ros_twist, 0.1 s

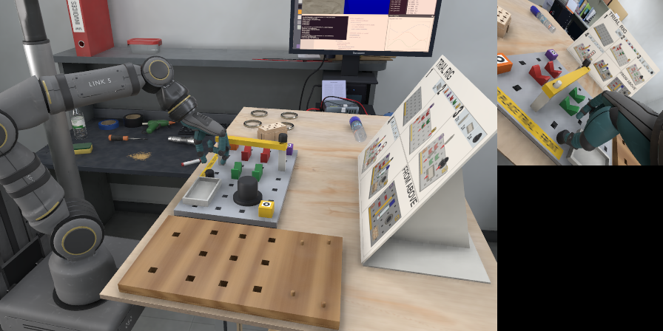R 316 168 59, 2 1 -100, 100 0 2, 19, tips 12 18 105, 13 61 106, 6 37 57. Base. Camera 576 -590 438, -21 87 -44, 97 23 -1

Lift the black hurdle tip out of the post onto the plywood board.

twist: {linear: {x: 0.170, y: 0.083, z: 0.113}, angular: {x: -0.02, y: 0.03, z: 0.00}}
gripper: {position: 0.020}
thumb: {thumb_x: 0.000, thumb_y: 0.000, thumb_z: 0.000}
index: {index_x: 0.000, index_y: 0.000, index_z: 0.000}
middle: {middle_x: 0.000, middle_y: -0.004, middle_z: 0.010}
cmd_vel: {linear: {x: 0.000, y: 0.000}, angular: {z: 0.00}}
